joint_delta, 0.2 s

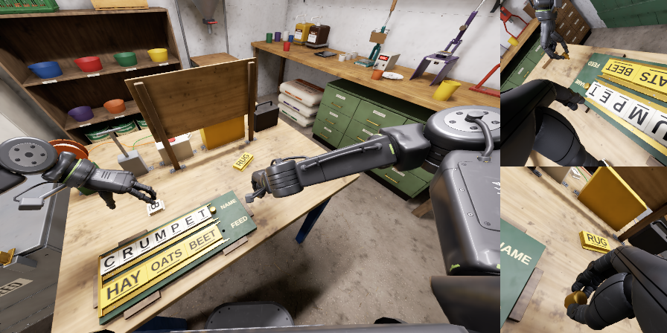R joints 101 33 -115 127 46 -65 91, 447 -41 87, 0 -1 -100, 95 30 0, 12, tips 13 26 104, 20 50 105, 5 52 105, -8 36 47, -18 35 43. L joints 102 89 -102 118 121 -67 -57, 381 304 149, 0 -1 -100, -18 98 -1, 81, tips 13 11 103, 20 -89 104, 6 -90 105, -8 -34 55, -17 -33 50. Torso joints 688. Base. Camera 133 -2 539, 69 -2 -72, -3 -100 0

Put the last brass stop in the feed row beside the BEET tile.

R505336510524508408666488t501513496i499494498m500493497r500500500l500499500 L498501498500499503497500t500500500i500500500m500500500l500500500 T502 B500500500
